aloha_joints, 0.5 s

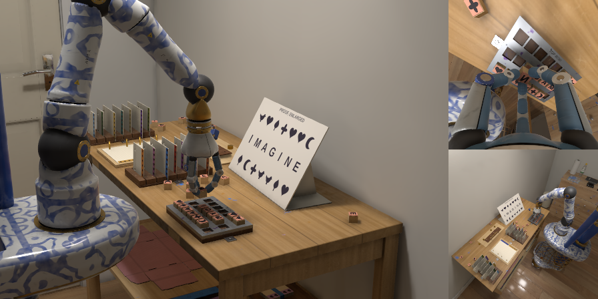R joints -37 14 -41 130 14 40 67, 392 0 77, 0 0 -100, 15 -99 0, 18, tips 0 -15 145, 17 9 146, -16 7 146. Torso joints 533. Base. Camera -287 -1390 679, 45 84 -31, 88 -47 0
[-0.653, 0.244, -0.716, 2.270, 0.249, 0.700, 1.178, 0.13, 0.000, -0.015, 0.145, 0.017, 0.009, 0.146, -0.016, 0.007, 0.146, 0.533, 0.000, 0.000, 0.000]

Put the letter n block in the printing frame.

[-0.649, 0.315, -0.679, 2.298, 0.349, 0.620, 1.240, 0.02, 0.000, -0.014, 0.145, 0.004, 0.007, 0.140, -0.003, 0.006, 0.141, 0.533, 0.000, 0.000, 0.000]
